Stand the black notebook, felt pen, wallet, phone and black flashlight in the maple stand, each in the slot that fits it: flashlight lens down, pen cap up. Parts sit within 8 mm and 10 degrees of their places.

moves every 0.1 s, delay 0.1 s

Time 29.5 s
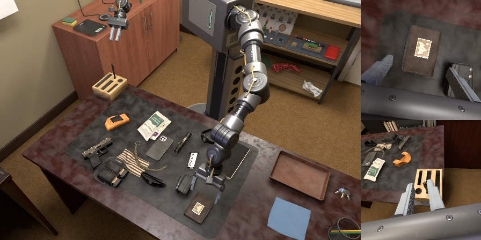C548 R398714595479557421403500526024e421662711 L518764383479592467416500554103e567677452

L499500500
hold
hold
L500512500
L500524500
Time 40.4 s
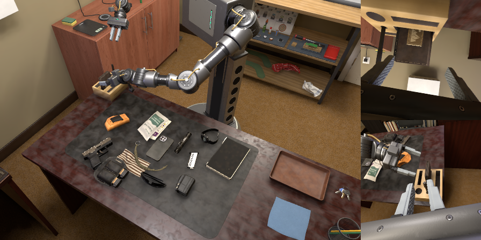C548 R398714595479557421403500526024e421662711 L390747550426547548441491420098e502709500

L508504465485512496500
L510504466486512495500
L512503466486512495500
L514503466485512496500
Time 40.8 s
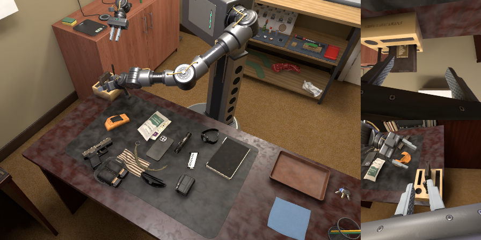C548 R398714595479557421403500526024e421662711 L393749535438561549428479434098e497697495

L518504467485512496500
L522503468485512495500
L526503469485512495500
L530503469485512496500
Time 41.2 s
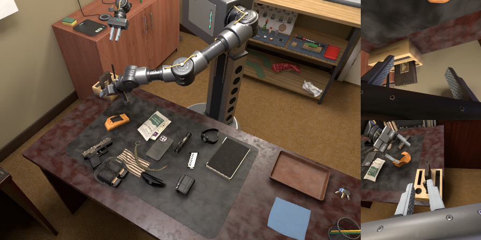C548 R398714595479557421403500526024e421662711 L400751521450574544417471453098e496687491

L533504470485512496500
L535503471485512496500
L538503472485512495500e516482478
L540503472486512495500
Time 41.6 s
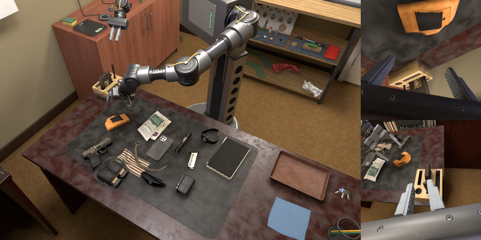C548 R398714595479557421403500526024e421662711 L413752509461585534409468475098e501681483

L542503473486512495500
L545503473486512496500
L548502474485512496500
L550502475486511496500
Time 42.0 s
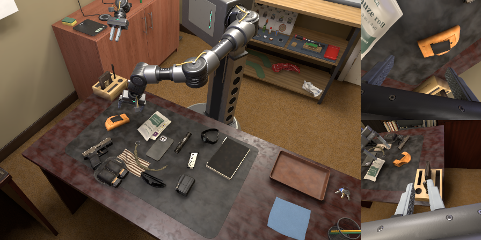C548 R398714595479557421403500526024e421662711 L430753497471593521404471497098e509675473

L553502477486511495487
L554502478487511495500
L554502480487511496475
L554502481488510496500
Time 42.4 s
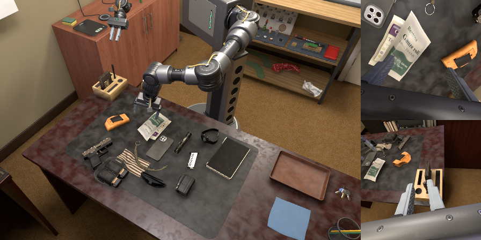C548 R398714595479557421403500526024e421662711 L452754487478597506404477518098e522671464

L555501482488510496478
L554501483488510496500e532492486
L555501483488510496485e529486489
L555501484489509496500e530483489
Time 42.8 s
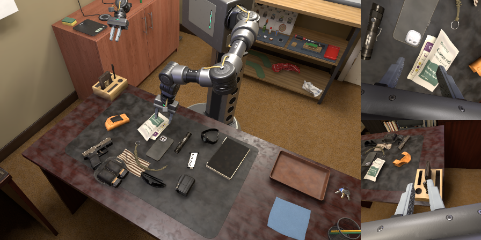C548 R398714595479557421403500526024e421662711 L474755479482598491407486535062e536668457

L552505485490508497493e530492492
L547513487490508497500e528503492
L537519490492506497500
L521522494496503498500
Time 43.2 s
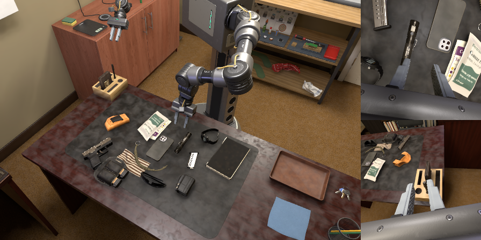C548 R398714595479557421403500526024e421662711 L495757473484596478412497548041e548665453

L508518497
L502509499499500500500
hold
hold
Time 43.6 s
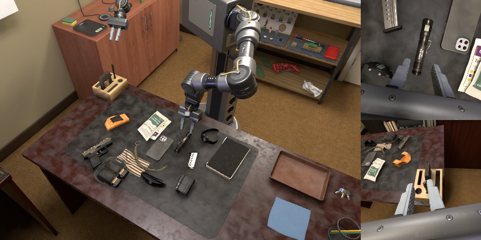C548 R398714595479557421403500526024e421662711 L501764471485596475414500550041e552669452

hold
hold
L500512500
L501524500
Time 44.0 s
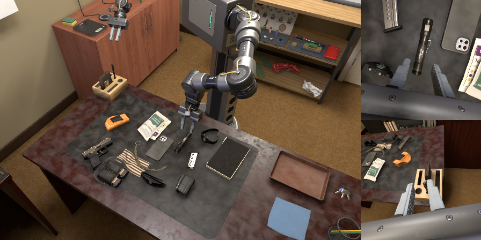C548 R398714595479557421403500526024e421662711 L501764471485596474414500550041e551669452

L501532500
L500531499
L500526500
L500518500
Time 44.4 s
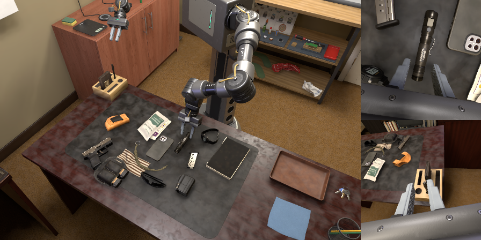C548 R398714595479557421403500526024e421662711 L501775471486596474414500550041e551677454

L500509501
hold
hold
L500500500501500500460
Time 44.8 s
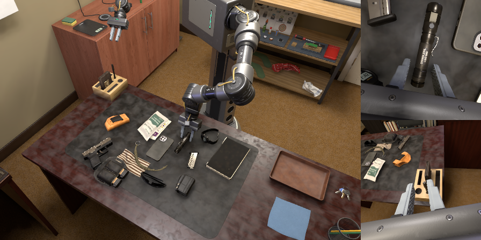C548 R398714595479557421403500526024e421662711 L501780471485596474414500550041e551680454

hold
hold
hold
hold
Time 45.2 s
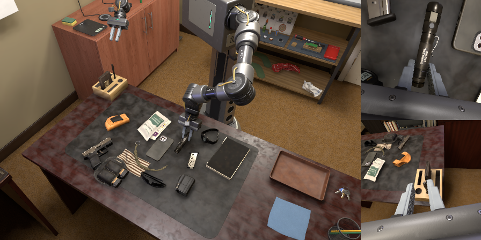C548 R398714595479557421403500526024e421662711 L501780471485596475414500550025e552680454

hold
hold
L501499500
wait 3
L500489500
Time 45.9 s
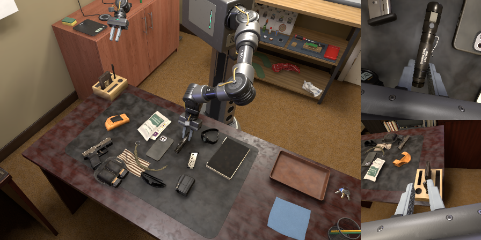C548 R398714595479557421403500526024e421662711 L501780471485596475414500551024e552680454

L500477500
L500466500e499476496
L500461500
L500466500
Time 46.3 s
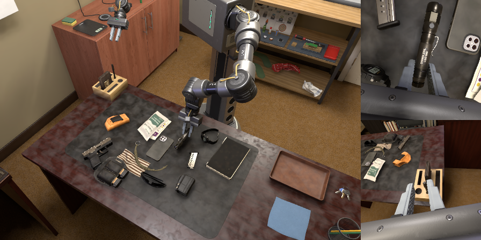C548 R398714595479557421403500526024e421662711 L501770471485596475414499551024e552675453

L501474500
L501486500
hold
hold
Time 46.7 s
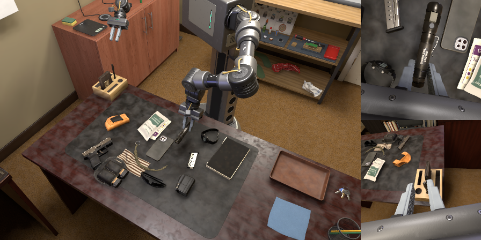C548 R398714595479557421403500526024e421662711 L502761471485596475414500550024e553668452

hold
hold
L499487501
L496474503501500500500e494475500
L489462511504498500500e489464501
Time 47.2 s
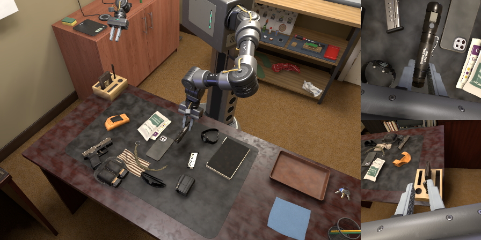C548 R398714595479557421403500526024e421662711 L501758471485596475414500550024e552667452

Re500499500 L482459520508496500500e484460504
L472467530513493500500e477465507
L466480536517492500500e474480509
L461487539518491500500
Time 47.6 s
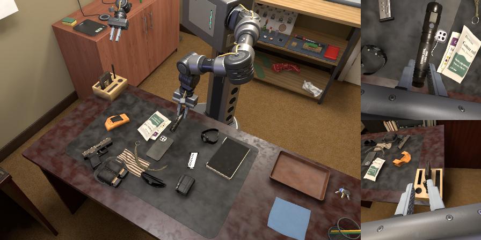C548 R398714595479557421403500526024e421662711 L493744481486598488410493544024e546653453

L462493540518491500500
L462496541519491500500
L462495541519491501500
L461495540518491501500
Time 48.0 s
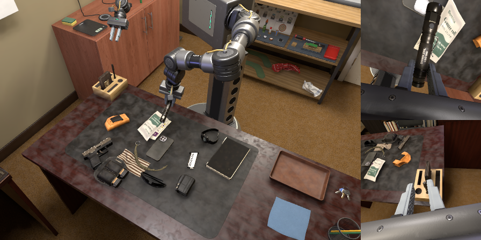C548 R398714595479557421403500526024e421662711 L477741497487598512406484529024e535652457

L461495540518491501500
L461494540518491501500
L462493540518491501500
L462493539518491501500
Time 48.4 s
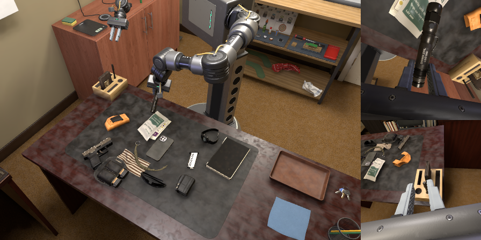C548 R398714595479557421403500526024e421662711 L461739514484592535403479512024e526658461

L461494539518490500500
L461494539518490500500
L460493540519491501500
L460493539519491501500
